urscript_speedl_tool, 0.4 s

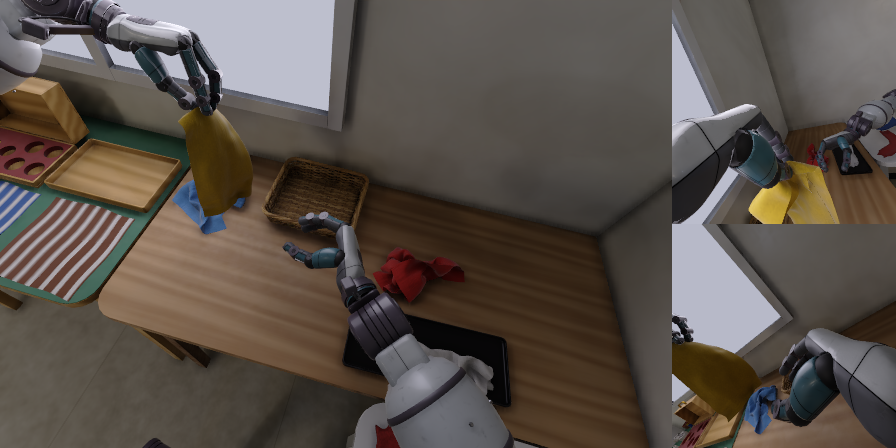R -36 577 375, -86 30 42, 44 0 90, 45, tips 21 25 153, 30 90 155, 6 91 155. L -213 374 516, 44 86 -28, -90 42 -12, 0, tips 20 -44 154, 30 -62 155, 6 -64 154. Base. Camera 777, 6 81 58, 100 -7 0

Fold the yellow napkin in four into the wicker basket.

speedl(in_tool([0.000, 0.000, 0.000, 0.00, 0.00, 0.00]), a=5) # right
rq_move(159) # right
set_thumb([0.000, 0.000, 0.000]) # right
set_index([0.000, 0.000, 0.000]) # right
set_middle([0.000, 0.000, 0.000]) # right
speedl(in_tool([-0.001, 0.000, -0.001, 0.00, 0.00, 0.00]), a=5) # left
rq_move(255) # left
set_thumb([0.000, 0.000, 0.000]) # left
set_index([0.000, 0.000, 0.000]) # left
set_middle([0.000, 0.000, 0.000]) # left
set_base([-0.127, -0.028, -0.004])
